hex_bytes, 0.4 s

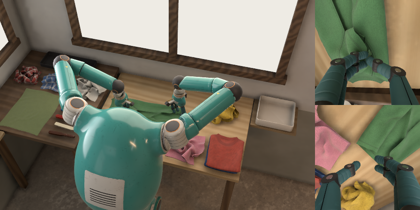R 81 1549 1305, 0 100 0, -54 0 84, 30, tips 0 -24 146, 12 23 147, -12 23 147. L -228 1604 1379, 4 99 17, -53 16 -83, 0, tips 0 5 141, 12 -6 144, -12 -6 144. Base. Camera 2407, -2 75 66, 100 2 0

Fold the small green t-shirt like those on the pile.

800800800800800800C3280080080080080080080080080080081A850800800800FFF8008B286980076B850800770847800800800
